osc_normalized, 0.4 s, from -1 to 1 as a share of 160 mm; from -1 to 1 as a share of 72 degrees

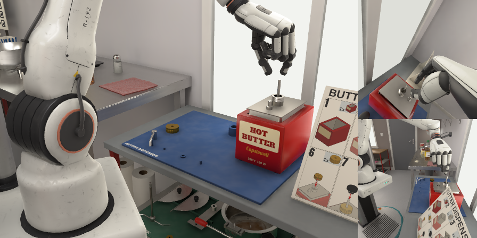R 656 211 290, 16 -2 -99, 63 -76 12, 8, tips 22 46 177, 22 88 179, 9 62 105, -14 57 94, -31 55 85. Base. Camera 69 -598 552, 32 86 -39, 93 -35 -3

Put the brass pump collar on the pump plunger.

[0.000, 0.001, -0.002, 0.000, 0.000, 0.000, 0.63, -0.008, -0.092, 0.019, 0.002, 0.113, 0.019, -0.005, 0.009, 0.108, 0.000, 0.000, 0.000, 0.000, 0.000, 0.000, 0.000, 0.000, 0.000]
